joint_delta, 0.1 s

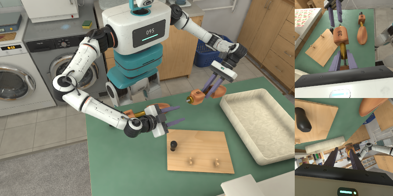R joints 86 54 -107 88 -11 49 109, 501 -96 981, 5 94 -34, -86 21 46, 48. L joints 49 39 -36 97 -87 87 -50, 484 100 976, 1 -69 -73, -100 3 -4, 24. Torso joints 369. Base. Camera 851 -545 1687, -54 41 -74, 60 80 0

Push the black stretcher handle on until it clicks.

R542492477440398538453500 L502502503504501499502477 B500500500
